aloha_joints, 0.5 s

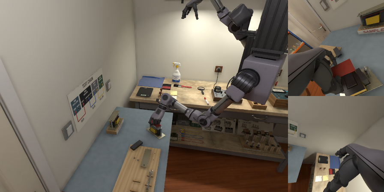R joints 137 -21 7 4 -106 21, 555 -37 1727, 0 0 -100, 100 0 0, 96, tips 15 -12 123, 26 105 124, 5 106 125, -16 106 122, -40 102 103. L joints 21 5 83 -33 -98 79, 508 414 1010, 0 1 -100, -5 -100 -1, 19, tips 16 -23 108, 23 -69 110, 5 -45 64, -12 -43 57, -28 -39 52. Torso joints 773. Base. Camera -133 1225 1857, 59 -63 -50, -74 -67 -2
[0.361, 0.091, 1.442, -0.572, -1.717, 1.380, 0.20, 0.016, -0.023, 0.108, 0.023, -0.069, 0.110, 0.005, -0.045, 0.064, -0.012, -0.043, 0.057, -0.028, -0.039, 0.052, 2.390, -0.358, 0.116, 0.062, -1.849, 0.370, 1.00, 0.015, -0.012, 0.123, 0.026, 0.105, 0.124, 0.005, 0.106, 0.125, -0.016, 0.106, 0.122, -0.040, 0.102, 0.103, 0.773, 0.000, 0.000, 0.000]

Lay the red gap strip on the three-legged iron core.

[0.400, 0.027, 1.359, -0.638, -1.718, 1.456, 0.04, 0.016, -0.026, 0.107, 0.023, -0.065, 0.108, 0.005, -0.045, 0.064, -0.012, -0.043, 0.057, -0.027, -0.039, 0.053, 2.390, -0.358, 0.116, 0.063, -1.849, 0.371, 1.00, 0.015, -0.012, 0.123, 0.026, 0.105, 0.124, 0.005, 0.106, 0.125, -0.016, 0.106, 0.122, -0.040, 0.102, 0.103, 0.773, 0.000, 0.000, 0.000]
